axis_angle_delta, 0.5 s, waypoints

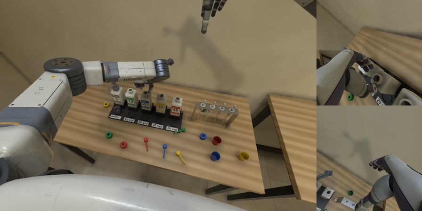R 625 -26 573, 0 0 -100, 100 0 0, 96, tips 15 -12 123, 21 106 124, 4 106 125, -13 107 122, -28 104 102. L 617 196 213, 1 3 -100, -44 -90 -3, 37, tips 15 -21 124, 24 -73 125, 6 -73 125, -10 -40 65, -22 -39 58. Base. Head 12 54. Camera 122 15 772, 57 13 -81, 22 -98 0

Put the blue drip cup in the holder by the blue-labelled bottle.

right position: -0.1 0.0 0.0; rotation: -0.87 -0.49 0.02 0.1
left position: -0.1 0.1 6.8; rotation: 0.01 0.00 -1.00 28.7; thumb: 0.0 0.0 0.0; index: 0.0 0.0 0.0; ring: 0.0 0.0 0.0; little: 0.0 0.0 0.1
